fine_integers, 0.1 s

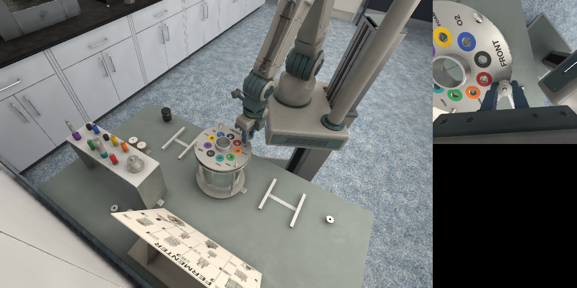R 252 258 234, 0 0 -100, -66 -75 0, 25. Base. Camera 338 800 840, 3 -64 -77, -100 -9 3
25214,25803,23434,29363,-11151,-26,2521,0,0,0

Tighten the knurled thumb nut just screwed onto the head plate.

25220,25812,23424,30888,-5685,-22,4021,-3,1,-2
